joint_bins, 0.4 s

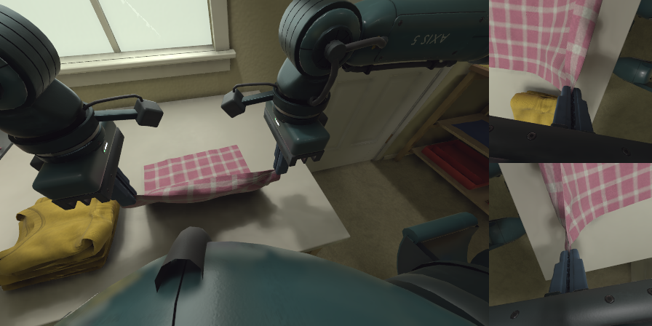R joints 112 46 -91 133 -72 90 -4, 309 -138 965, 5 0 -100, 100 1 5, 1. L joints 99 42 -77 132 106 -99 2, 306 127 967, 4 -1 -100, -100 0 -4, 2. Torso joints 302. Base. Head -14 48. Camera 105 -19 1228, 64 -16 -75, -24 -97 0

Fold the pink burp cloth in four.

127 128 129 137 134 126 136 0 130 130 126 137 136 133 136 0 127 128 128 128 128 128
